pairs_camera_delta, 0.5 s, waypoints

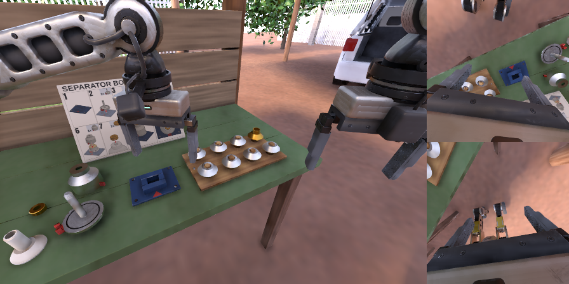R 224 38 275, 0 82 57, 98 10 -14, 110. L -99 20 339, 0 82 57, -98 -10 14, 110. Base. Head 10 35. Camera 448, 0 -82 -57

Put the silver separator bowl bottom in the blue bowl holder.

R: position x=+0 y=-1 z=+2 | L: position x=+0 y=+0 z=+1 rotation rx=-0.1 ry=+0.0 rz=+0.0 | base forward=+65 left=+9 turn_left=+16.3
